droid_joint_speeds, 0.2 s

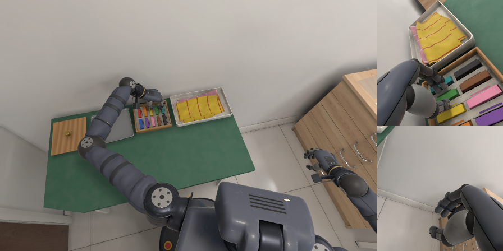R joints 86 91 -82 137 -115 54 -140, 442 -300 111, 17 4 -99, 95 25 17, 25, tips 15 27 125, 21 67 125, 4 67 125, -12 67 121, -28 69 109. L joints 74 74 -74 76 118 -70 -62, 527 454 40, -1 0 -100, -54 84 0, 16, tips 15 -31 125, 24 -62 126, 7 -62 125, -10 -41 61, -22 -40 56. Torso joints 529. Base. Camera 20 145 924, 46 11 -88, 30 -95 3

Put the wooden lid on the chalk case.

[0.00, 0.00, 0.00, 0.00, 0.00, 0.00, 0.00, 0.74, 0.000, 0.000, 0.000, 0.000, 0.000, 0.000, 0.000, 0.000, 0.000, 0.000, 0.000, 0.000, 0.000, 0.000, 0.000, 0.09, 0.01, 0.06, 0.01, -0.04, -0.12, 0.08, 0.84, 0.000, 0.000, 0.000, 0.000, 0.000, 0.000, 0.000, 0.000, 0.000, 0.000, 0.000, 0.008, -0.001, 0.000, 0.008, 0.000, 0.000, 0.000, 0.00]
